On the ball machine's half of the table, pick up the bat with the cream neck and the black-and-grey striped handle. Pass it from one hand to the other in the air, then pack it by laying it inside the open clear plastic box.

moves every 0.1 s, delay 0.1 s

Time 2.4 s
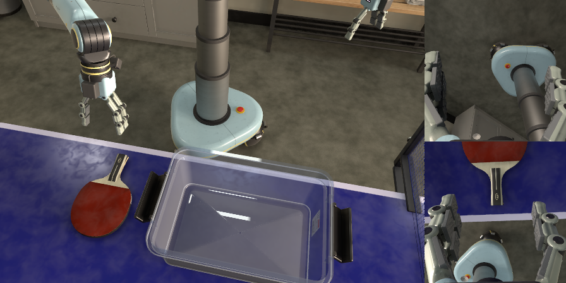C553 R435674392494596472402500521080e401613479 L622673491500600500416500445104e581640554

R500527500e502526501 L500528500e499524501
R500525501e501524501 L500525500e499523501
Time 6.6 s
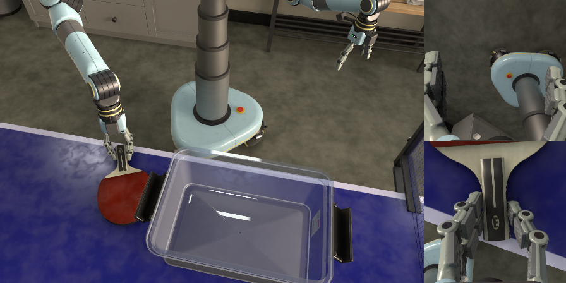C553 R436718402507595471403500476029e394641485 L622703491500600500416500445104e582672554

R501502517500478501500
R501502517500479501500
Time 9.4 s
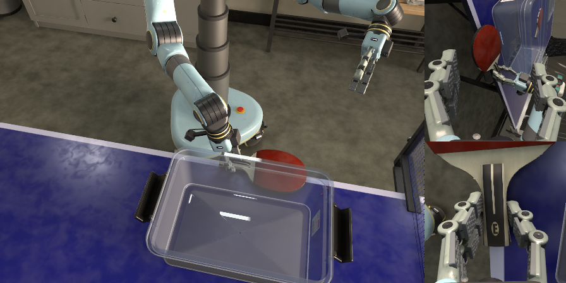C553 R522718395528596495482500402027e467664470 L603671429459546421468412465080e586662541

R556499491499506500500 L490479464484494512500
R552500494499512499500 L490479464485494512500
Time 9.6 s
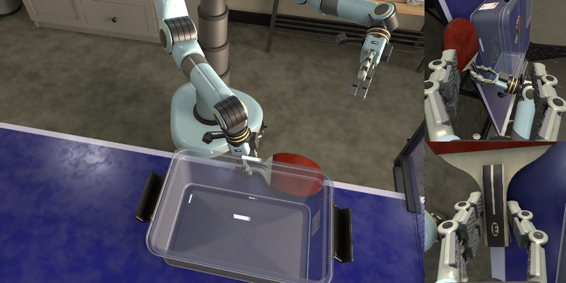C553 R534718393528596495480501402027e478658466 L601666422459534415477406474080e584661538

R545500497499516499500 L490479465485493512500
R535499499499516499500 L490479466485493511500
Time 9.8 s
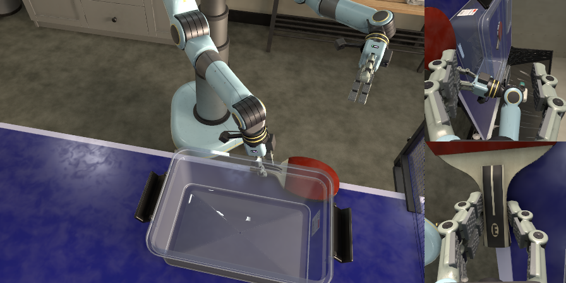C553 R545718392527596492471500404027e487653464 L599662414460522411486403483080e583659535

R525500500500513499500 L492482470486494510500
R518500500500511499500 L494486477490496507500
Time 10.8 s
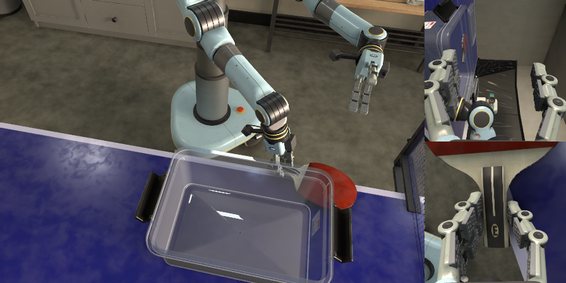C553 R556718392526596486453500412027e497644463 L595655402466500406500400500080e581653528

R498499500
hold
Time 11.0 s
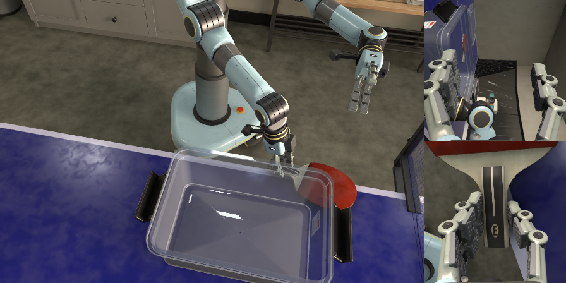C553 R555718392526596486453500412027e497644463 L595655402466500406500400500080e581653528

hold
hold
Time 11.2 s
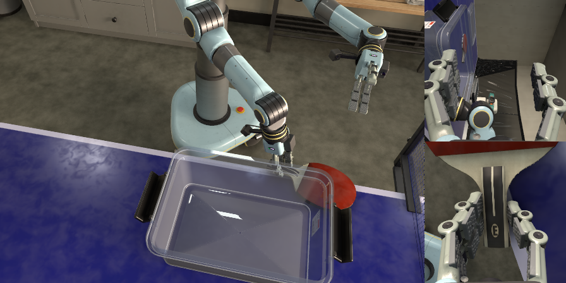C553 R555718392526596486453500412027e497645464 L595655402466500406500400500080e580653528

R500498500
R500496500499500500522
hold
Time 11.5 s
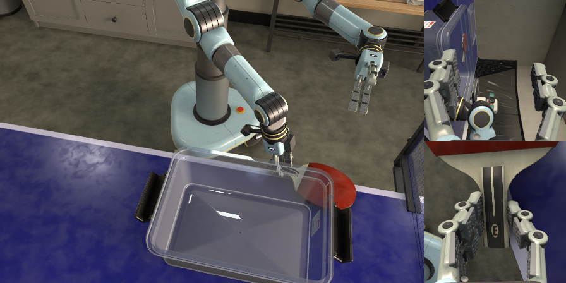C553 R555718392526596486453500412027e497645464 L595655402466500406500400500080e580653528

L499499501
hold
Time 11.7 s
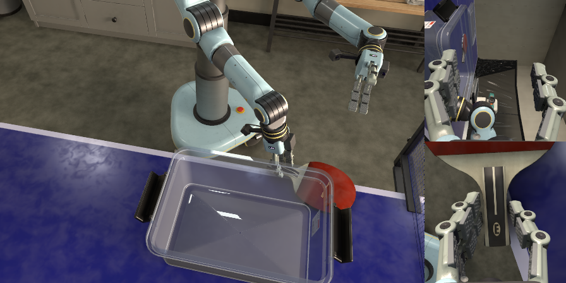C553 R555717391526595486453499412040e496646464 L595655402466500406500400500080e580653528

hold
hold
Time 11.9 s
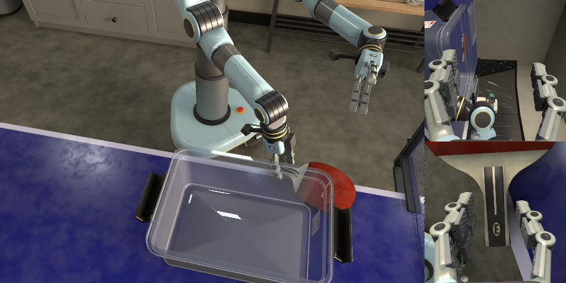C553 R555717391526596486453499412049e496646464 L595655402466500406500400500080e580653528

R500498501
R500491503
R501483504
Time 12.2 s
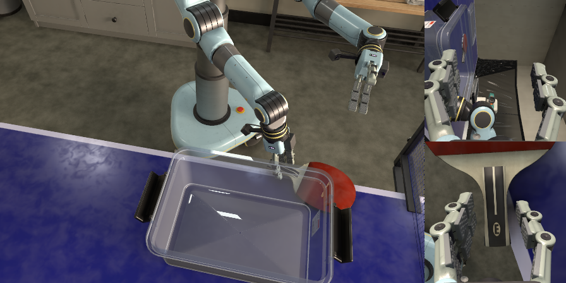C553 R555717392526596486453499412049e496646464 L595655402466500406500400500080e580653528

R503475505496497501500
R505470506491495502531
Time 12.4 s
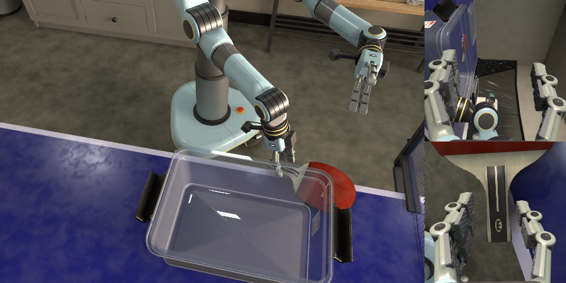C553 R555714392526596486453499412049e496648466 L595655402466500406500400500080e580653528

R507473506487493502500
R507479504485492502500
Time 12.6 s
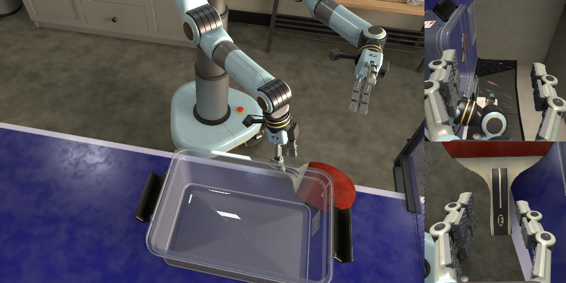C553 R556708393525595481456494410049e496652469 L595655402466500406500400500080e580653528

R507484502485491502500
R506486502486492502500
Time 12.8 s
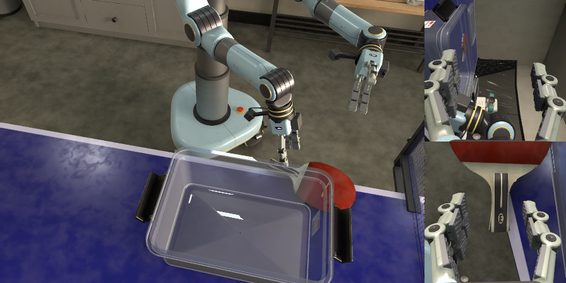C553 R558704394525593473461484409069e496656474 L595655402466500406500400500080e580653528

R505489502488494501500
R504493501492496501500
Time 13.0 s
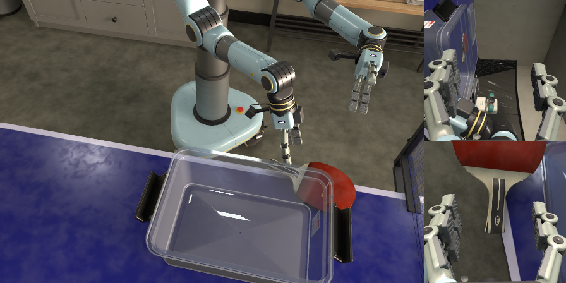C553 R559701394526590465467475409080e497658478 L595655402466500406500400500080e580653528

R502496500495498501500
R500498500498499500500
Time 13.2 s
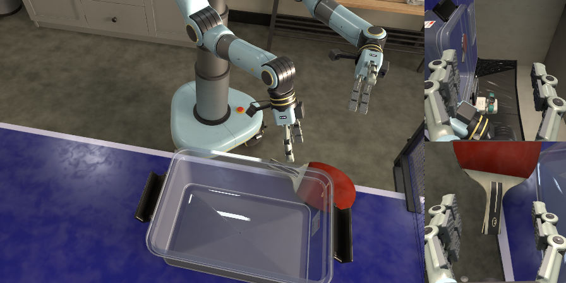C553 R560699395527588460470469410080e497660480 L595655402466500406500400500080e580653528

hold
R500499500
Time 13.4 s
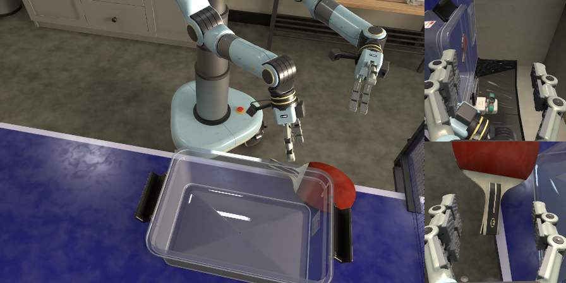C553 R560699395527587459471467410080e497661481 L595655402466500406500400500080e580653528

hold
hold
R501499500
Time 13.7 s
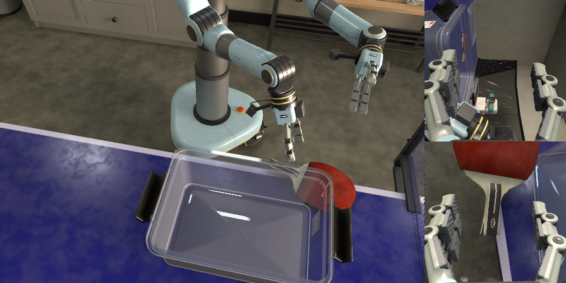C553 R560699395527587459471467410080e497661481 L595655402466500406500400500080e580653528

hold
hold
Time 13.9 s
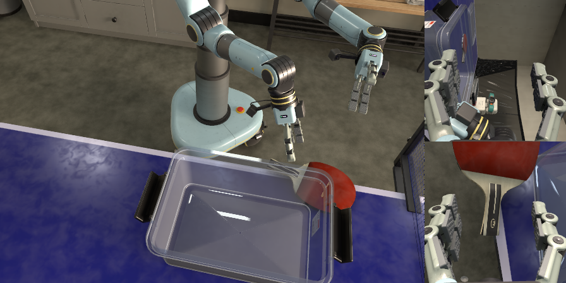C553 R560699394527587459471467410080e497660481 L595655402466500406500400500080e580653528

hold
R500499501
L500500500
L500502500
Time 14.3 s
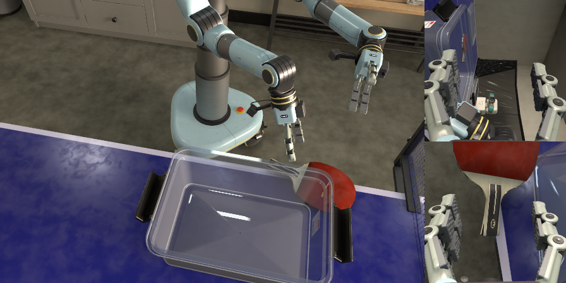C553 R560699395527587459471467410080e497660481 L595655402466500406500400500080e580653528

R500499500e501504499 L500505500e500506500
Re502507498 L500507501e500510500
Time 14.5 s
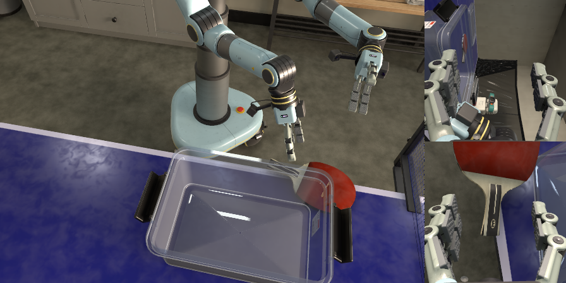C553 R560699395527587459471467410080e497660481 L595656402466500406500400500080e580653528

Re502510498 L500509501e500513500
Re502510498 L500510500e500512500
